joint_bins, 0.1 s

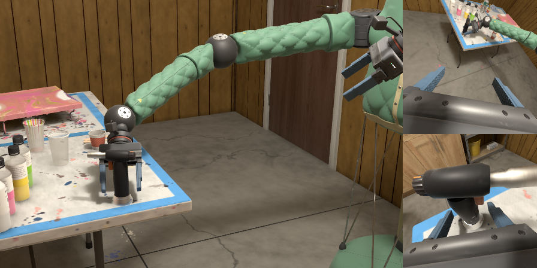R joints 85 14 -103 48 -34 42 -68, 1083 55 42, 23 76 -61, 96 -28 0, 79. L joints 31 53 5 132 -95 92 18, 619 345 335, 54 -53 -65, -56 -80 19, 110. Torso joints 538. Camera 1387 1270 629, -38 -86 -34, -92 40 0

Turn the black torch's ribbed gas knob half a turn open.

128 127 128 127 128 129 128 90 128 128 128 128 128 128 128 255 128
